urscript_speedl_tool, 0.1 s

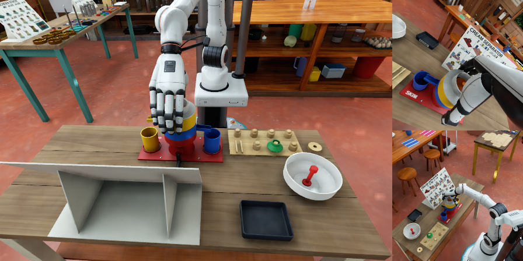R -67 420 585, 1 100 0, -6 0 -100, 136, tips 21 -21 172, 30 153 174, 5 154 175, -18 155 170, -40 152 143. Camera 1328, -1 65 76, 100 2 0

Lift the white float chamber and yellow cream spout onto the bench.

speedl(in_tool([0.000, 0.000, 0.000, 0.00, 0.00, 0.00]), a=5)
rq_move(0)
set_thumb([0.000, 0.000, 0.000])
set_index([0.000, -0.034, 0.029])
set_middle([-0.010, -0.031, 0.017])
set_ring([0.001, -0.019, 0.009])
set_little([0.000, -0.030, 0.020])
